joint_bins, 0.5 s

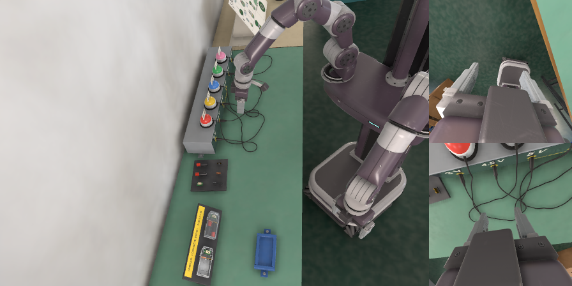R joints 20 12 27 93 -7 39 30, 452 -347 144, 13 -13 -98, -71 -71 0, 59. L joints 10 34 9 90 0 47 -10, 498 263 102, 0 0 -100, 0 -100 0, 94. Torso joints 639. Base. Camera 902 432 1097, -21 -58 -79, -80 56 -20

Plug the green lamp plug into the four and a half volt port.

done
